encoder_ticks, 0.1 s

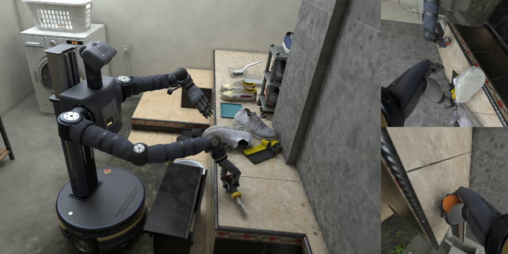R joints 81 6 -71 44 35 -73 -5, 767 -145 692, 12 -64 -76, 87 44 -23, 0, tips 15 42 122, 23 53 124, 6 49 120, -10 43 56, -22 42 50. L joints 81 55 -54 121 65 -76 -18, 553 199 870, 62 29 -73, -42 91 1, 96, tips 15 12 123, 21 -106 124, 4 -107 125, -12 -107 122, -27 -101 104. Torso joints 400. Base. Camera 827 -1069 1564, -22 82 -53, 95 30 6
2964,2117,1236,2551,2446,1218,1996,0,15,42,122,23,53,124,6,49,120,-10,43,56,-22,42,50,2965,2672,1437,3420,2792,1188,1840,96,15,12,123,21,-106,124,4,-107,125,-12,-107,122,-27,-101,104,400,0,0,2048

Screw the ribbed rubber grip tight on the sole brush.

2964,2109,1220,2548,2422,1222,2004,0,15,50,119,22,49,122,5,43,117,-10,42,56,-21,41,51,2965,2672,1437,3421,2792,1188,1841,96,15,12,123,21,-106,124,4,-107,125,-12,-107,122,-28,-104,102,400,0,0,2048
